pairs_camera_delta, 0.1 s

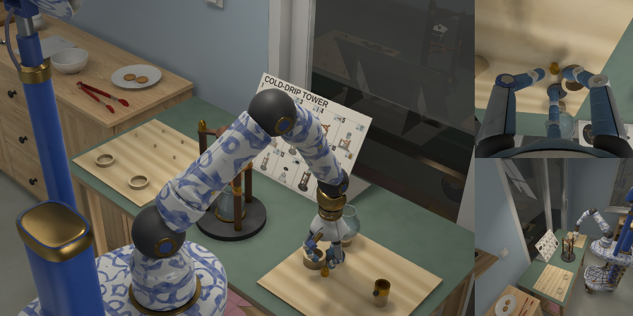R 229 259 1697, 1 81 58, -43 -52 74, 34, tips 0 -25 146, 22 13 146, -21 13 146. Base. Camera 1256, -1 -82 -57

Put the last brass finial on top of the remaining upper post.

position x=+0 y=+3 z=+2 grip=+1 thumb thumb_x=+0 thumb_y=+0 thumb_z=+0 index index_x=+0 index_y=+0 index_z=+0 middle middle_x=+1 middle_y=+0 middle_z=+0
